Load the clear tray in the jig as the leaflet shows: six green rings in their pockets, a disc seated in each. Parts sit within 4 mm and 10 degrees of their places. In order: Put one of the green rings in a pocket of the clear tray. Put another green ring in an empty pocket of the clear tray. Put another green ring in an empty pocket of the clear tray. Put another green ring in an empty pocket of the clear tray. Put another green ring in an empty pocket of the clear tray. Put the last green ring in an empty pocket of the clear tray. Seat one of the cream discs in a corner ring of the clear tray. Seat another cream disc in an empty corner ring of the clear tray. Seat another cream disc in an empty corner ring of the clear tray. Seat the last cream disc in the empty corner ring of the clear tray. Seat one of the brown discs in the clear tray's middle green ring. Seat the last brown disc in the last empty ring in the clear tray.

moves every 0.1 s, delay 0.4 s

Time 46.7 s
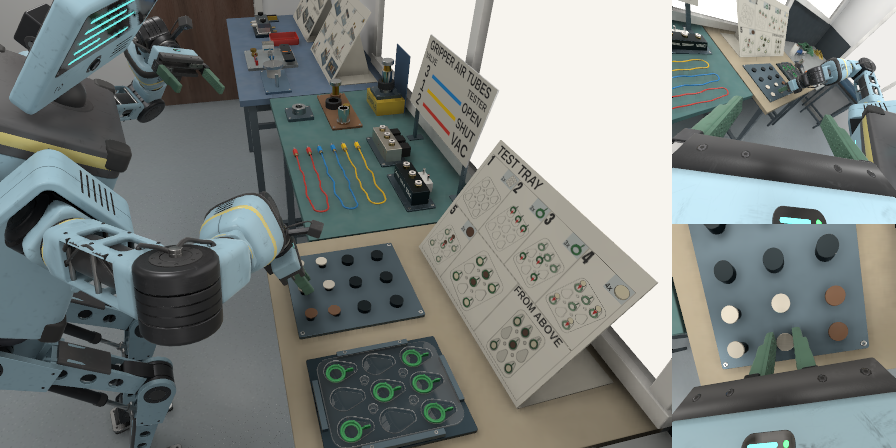C539 R485683420538592509524499403024e453605344 L424613506564535432441466427110e357653581

R513487455500506500500
R514491452499507500500
R514495451499507500500
R514496451499507499500
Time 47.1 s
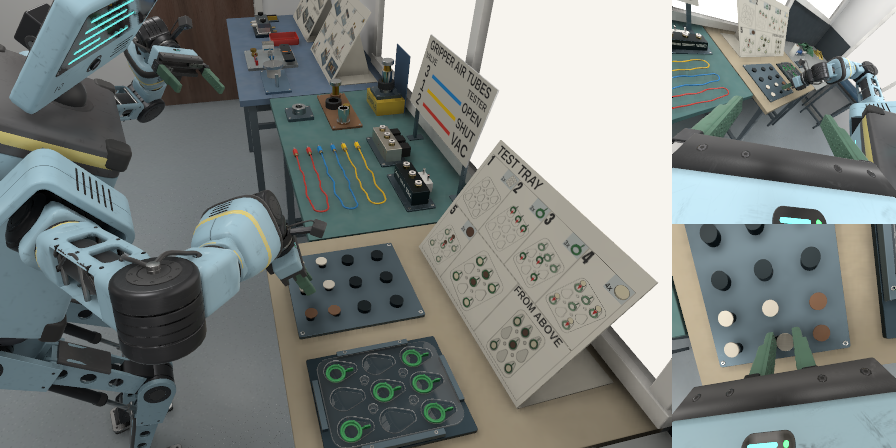C539 R487678413538592509522500402024e449606339 L424613507564535432441466427110e357653582

R514498451500507499500
R514500451500507500500
R514502451499507500500
R514503451499507500500e479518491
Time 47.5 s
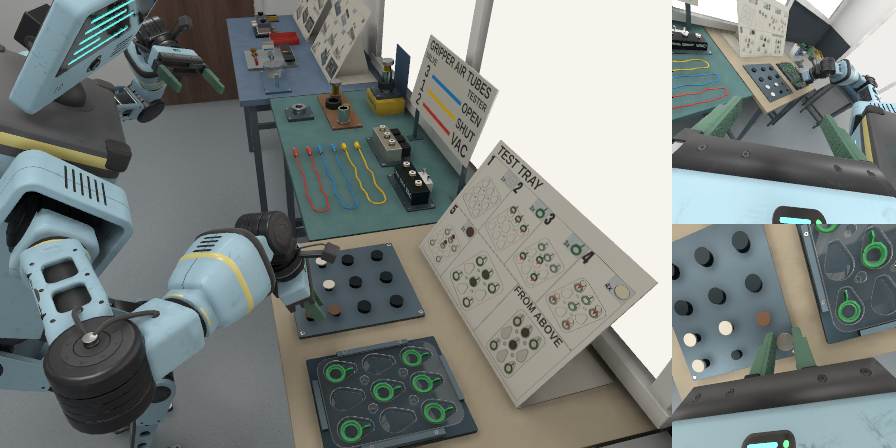C539 R494674390539592504511500401024e432619322 L424613506564535432441466427110e357653581

R514505451499507499500
R514506451500507499500
R514508453500506500500
R512510457500506500500
